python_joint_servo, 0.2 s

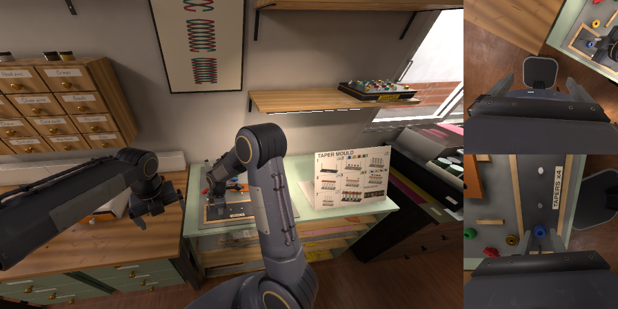R joints -17 39 -20 107 -13 36 118, 447 -195 57, 0 0 -100, -96 28 0, 38. L joints -39 23 -1 97 -16 74 44, 377 21 276, 0 0 -100, 0 -100 0, 110. Torso joints 534. Base. Camera 48 -41 738, 68 -37 -63, -48 -88 0
right.servo_j([-0.296, 0.682, -0.347, 1.875, -0.227, 0.634, 2.056])
right.gripper.move(0.038)
left.servo_j([-0.686, 0.396, -0.019, 1.687, -0.277, 1.291, 0.775])
left.gripper.move(0.110)
torso.move(0.534)
base.move(0.000, 0.000, 0.000)

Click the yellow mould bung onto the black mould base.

right.servo_j([-0.258, 0.631, -0.370, 1.826, -0.206, 0.713, 2.040])
